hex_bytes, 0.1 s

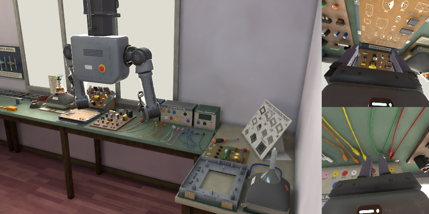R -107 808 2119, 11 94 33, -95 1 30, 21. L -635 703 2248, 16 92 36, -92 0 40, 94. Base. Camera 887, 0 33 95, 100 0 0

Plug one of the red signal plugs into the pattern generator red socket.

7638D384583D7DC89CC6D800800800800800800000800800800
